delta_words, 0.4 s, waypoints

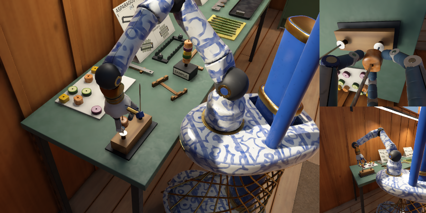R -106 735 719, 9 96 25, -87 20 -45, 38, tips 0 -27 146, 23 13 146, -23 13 146. Base. Camera 1676, 2 68 74, 100 -3 0

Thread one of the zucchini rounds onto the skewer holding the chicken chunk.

R left 8 up 120 away 10 cw 1 open 13t500493500i505503500m494503500 B500500500
